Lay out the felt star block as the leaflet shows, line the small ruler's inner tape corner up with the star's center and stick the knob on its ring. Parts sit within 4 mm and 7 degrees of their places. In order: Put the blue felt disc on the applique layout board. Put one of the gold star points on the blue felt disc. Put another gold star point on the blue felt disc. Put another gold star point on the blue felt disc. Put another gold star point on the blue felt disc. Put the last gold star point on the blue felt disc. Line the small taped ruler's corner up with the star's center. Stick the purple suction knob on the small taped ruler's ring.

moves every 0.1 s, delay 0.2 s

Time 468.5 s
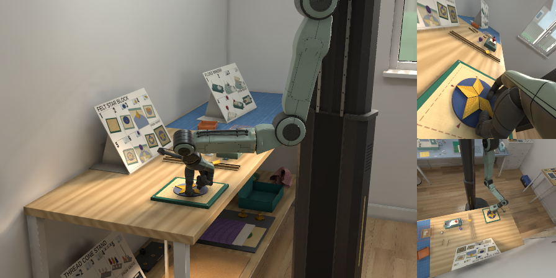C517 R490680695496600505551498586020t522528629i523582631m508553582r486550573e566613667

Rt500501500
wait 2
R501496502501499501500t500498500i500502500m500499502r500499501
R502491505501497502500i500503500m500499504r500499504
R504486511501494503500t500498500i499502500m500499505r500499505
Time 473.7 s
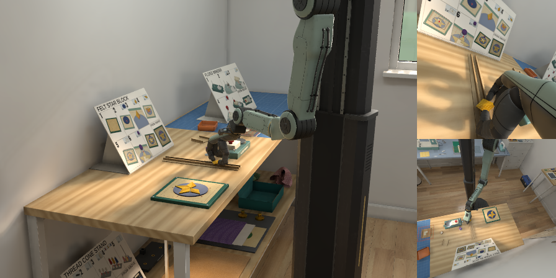C517 R510682777493600498443497582014t522531628i523577631m508551586r486549576e575613681

Ri500496499m500501497r500501497
R500500499r500501498
R500497497501501500500
R499492494502502501500
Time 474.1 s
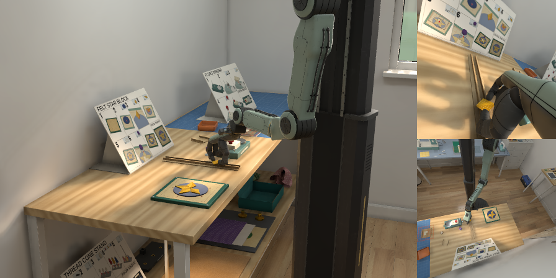C517 R510682777493600498443497582014t522532629i523578631m508552581r486550572e576613680

R497485487504505503500
R496481478505509504500
R494482471506511504500
R493485467506512504500
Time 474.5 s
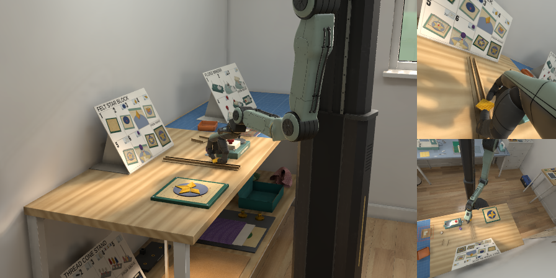C517 R509677773490599503448492585014t522532629i523577631m508553581r486550571e580614672

R493489466504513505500
R492492466503512506500
R492494465502512506500
R492496463500512505500
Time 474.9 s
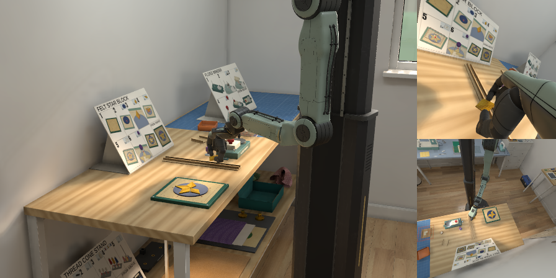C517 R507671760486598512464483592014t522532629i523577631m508553581r486550571e586614663

R492497462498512504500
R491498461497513504500
R490499460495514503500
R490501458493514501500
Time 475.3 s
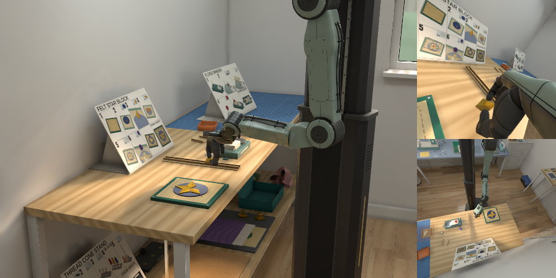C517 R503668742480597517486480597014t522532629i523577631m508553581r486550571e596613660

R489504456492514499500
R488506456491515497500
R488509456491515496500
R488513459492514495500
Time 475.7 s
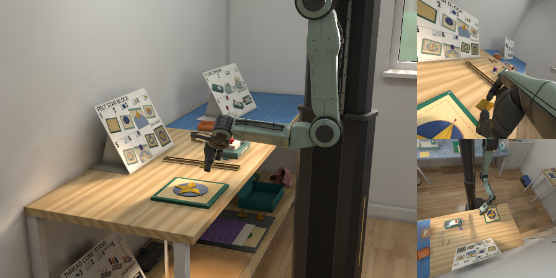C517 R498669723482597513509488599014t522532629i523577631m508553581r486550571e592614665

R490516466493512494500
R492515474494510494500
R495512484496506495500
R497509491497503497500
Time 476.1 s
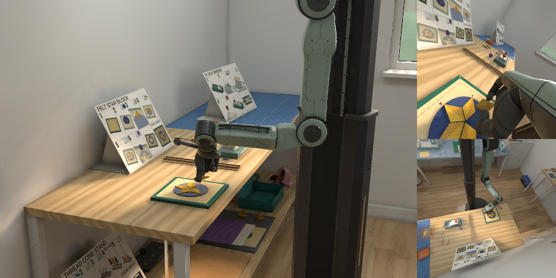C517 R494675707490599507529496596014t522532629i523577631m508553581r486550571e580614667

hold
R500501499
hold
hold
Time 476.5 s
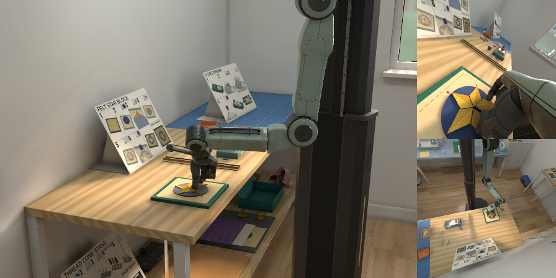C517 R493678703494600505533497594014t522532629i523577631m508553581r486550571e576614667

R500501500500499500500
R501502501500498500500
R501503500
R500502500i500497499m500500499
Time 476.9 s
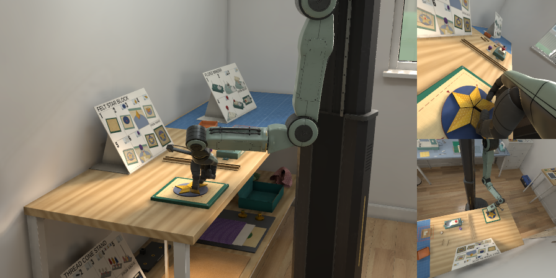C517 R494679704494600505532497595014t522532629i523577631m508553581r486550571e577614667

Rt500501500i500499500m500500499
Rt500499500i500501500m500500501
Rm500500501
Rt500498500i500501500
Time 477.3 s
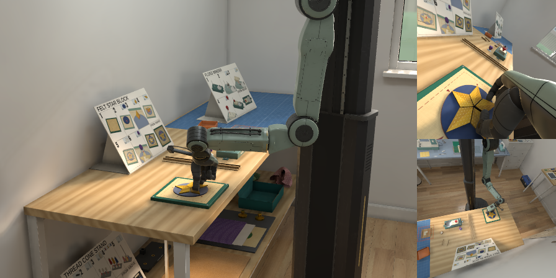C517 R494679704494600505531497595014t522532629i523578631m508553580r486550571e577614667

Rt500496500i499506500m500500503r500499503
Ri499506499m500500506r500499506
Rt500499500m500500506r500499506
Rm500500505r500500505
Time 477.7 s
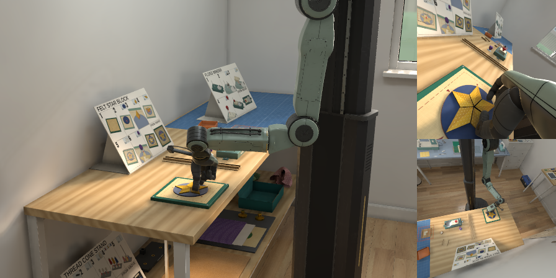C517 R494679704494600505531498595021t522528629i523583631m508552584r486549574e577614667

R500495500
R500489500
R501482500m500500501
R501478500
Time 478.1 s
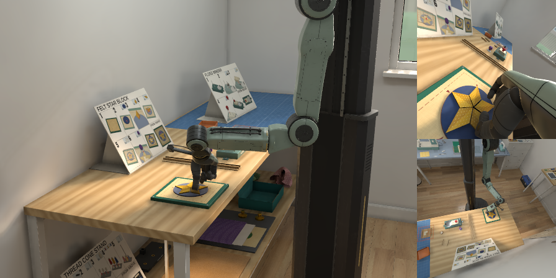C517 R494678704494600505531498595021t522528629i522584630m508552589r486549579e577614667

R500480500
R499486500
R499493500
hold
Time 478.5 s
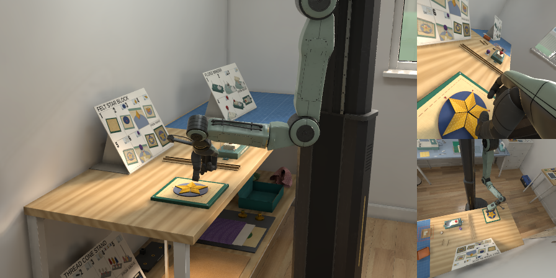C517 R494668703494600505531498595021t522528629i522584630m508552590r486549579e578614667

R500500500
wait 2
Rt500498504i499504507m500500505r500499502
Rt500487515i500517517m499503524r500498516
Rt502476519i501531518m497528548r498513546
Rt499471514i504533509m497564551r497547561
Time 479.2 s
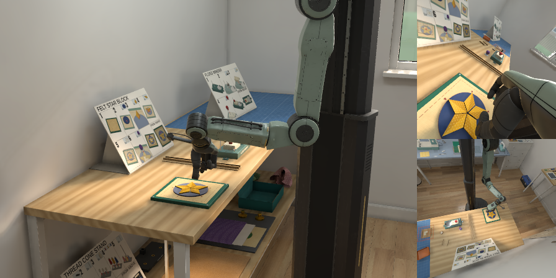C517 R494668703494600505531498595024t522527632i522587636m508552593r486548581e578614667

Rt498474504i505520501m499560532r497576545
Rt497484499m500541510r500554519
Rt498492498i502503499m500518500r501527501
Rt499496499i501502500r500512498
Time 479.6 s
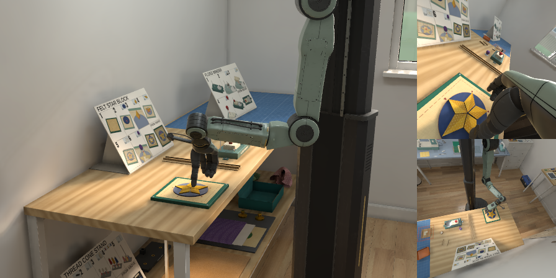C517 R494668704494600505531498595106t521493649i526623649m505613650r483607648e578614667

hold
Rm500502500
B497500502
B491500505
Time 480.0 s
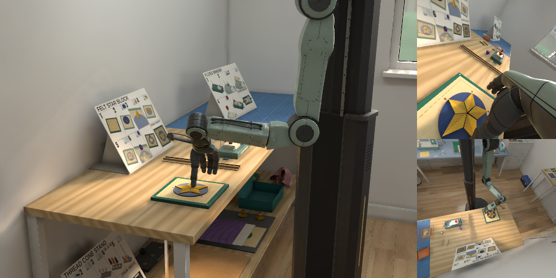C517 R494668703494600505531498595115t520487647i527626649m505625650r484625646e578614667

B483500508
B476500511
B470500515
B465499518
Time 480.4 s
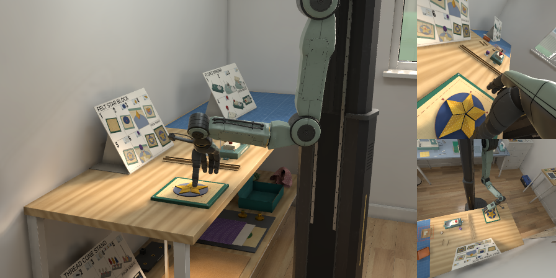C517 R496668706494600505530497595115t520487647i527626649m505626650r484626646e582614673

B460499520
B455499520
B450499521
B446499524
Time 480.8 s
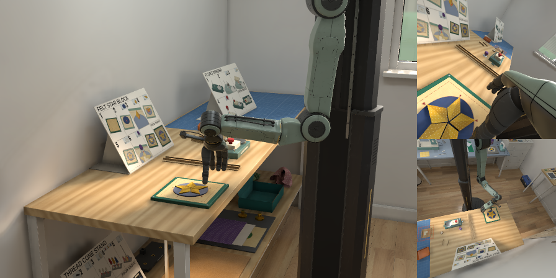C517 R505668713494600504524497597115t520487647i527626649m505626650r484626646e593614686

B442499526
B440498527
B438498528
B437498527
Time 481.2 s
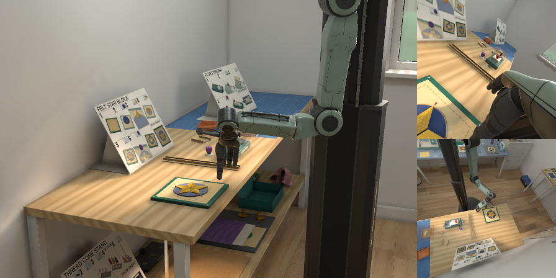C517 R518668726493600504517497599115t520487647i527626649m505626650r484626646e609614706

R500500500 B437498527
B437498527
B438498527
B440498526
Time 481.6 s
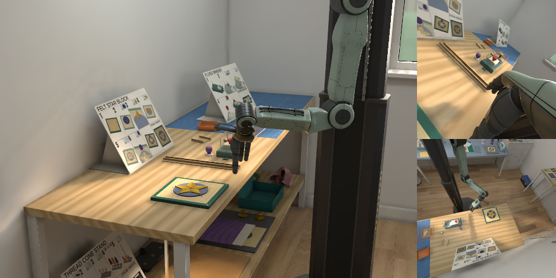C517 R532668742493600503508497600115t520487647i527626649m505626650r484626646e623614729

B442499525
B445499524
B449499524
B453499521
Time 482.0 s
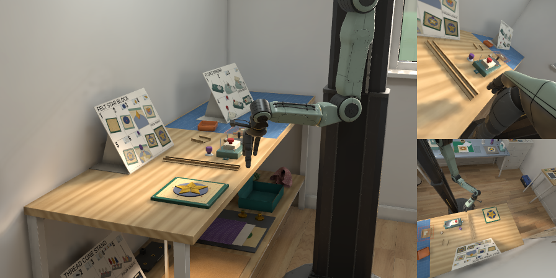C517 R541668756493600503501498600115t520487647i527626649m505626650r484626646e632614747

B458499518
B464499516
B469499514
B475499511
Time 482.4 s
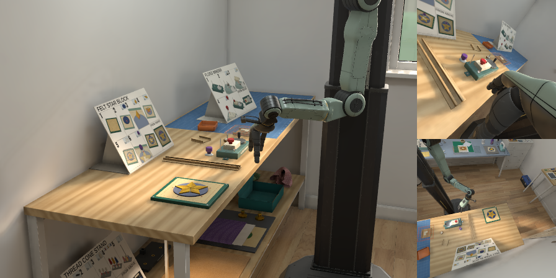C517 R550668770493600502494498600115t520487647i527626649m505626650r484626646e642614770

B482500507
B488500504
hold
B499500497
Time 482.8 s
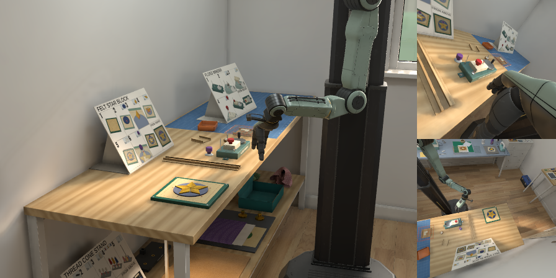C517 R554668777493600502491498600115t520487647i527626649m505626650r484626646e645614778

B500500487
R500500500 B500500474
R500500502 B500500463
B500500454
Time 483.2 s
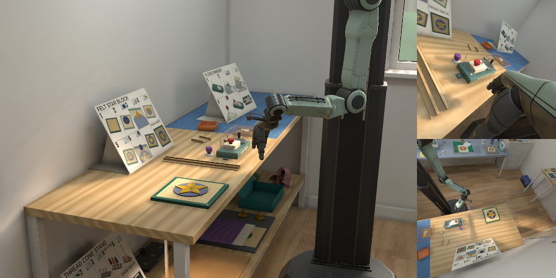C517 R553668780493600502493497600115t520487647i527626649m505626650r484626646e644614779

R500500501 B500500447
B500500442
B500500440
B500500441
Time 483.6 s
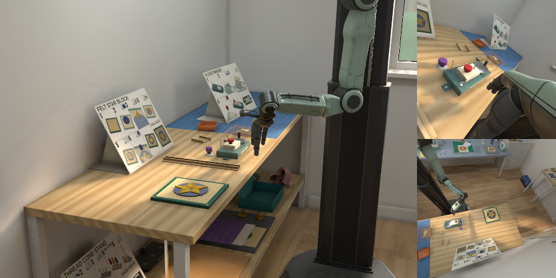C517 R552668796493600503508498600115t520487647i527626649m505626650r484626646e641614781

B500500444
B500500449
B500500457
B500500467
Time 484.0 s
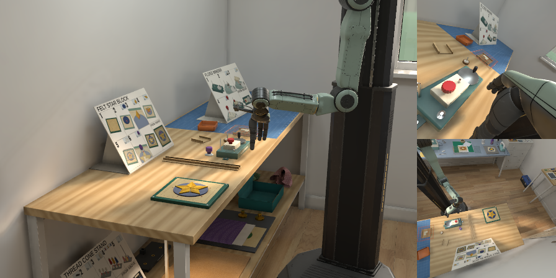C517 R553668814494600504526498597115t520487647i527626649m505626650r484626646e638614783

B500500478
B500500489
R500500499
hold
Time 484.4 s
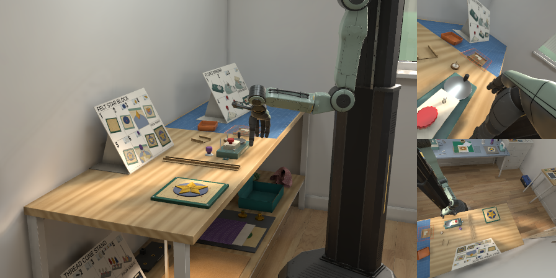C517 R554668824494600505534498594115t520487647i527626649m505626650r484626646e637614785

hold
hold
R500496501500501501500t500502501i500497501m500497500r500498500
R500491502500502502500t500506501i500494501m500494500r500495500
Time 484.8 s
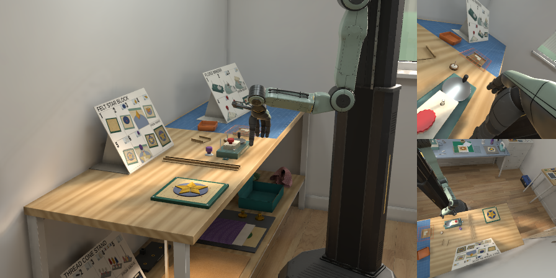C517 R554668823494600505535498594115t520487647i527626649m505626650r484626646e637614784

R499484506500505504500t500509501i500491501m500491500r500492500
R498479510501509505500t500511501i500491500m500490500r500490500
R496477515501512507500t500509500i500491499m500489500r500489500
R493478520501513508500t500506500i500490500m500489500r500489500
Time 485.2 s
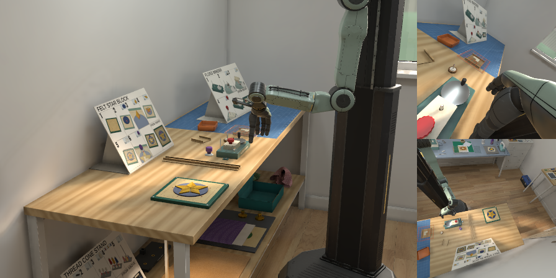C517 R554663825490599505540499592105t520493648i527617650m505618650r484619646e636614785

R490481525501515508500t500503498i500490500m500489500r500490500
R487484527501516508500t499503498i500494500m500495500r500495500
R485487528502515508500t499506500i500495500m500495500r500495500
R483490529502515508500
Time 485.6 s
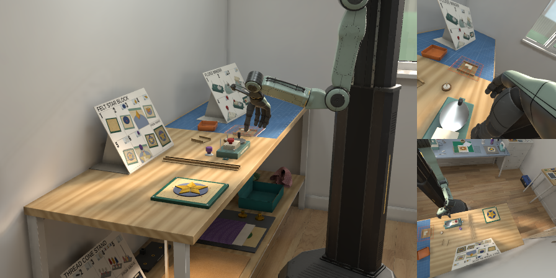C517 R551654834480598509556504583084t520502649i527606650m505606650r484606646e631614786

R481492530501516508500t500505500
R481494531500516507500t500504500
R481495533500516506500t500504500
R482497534499517505500i500497500m500499500
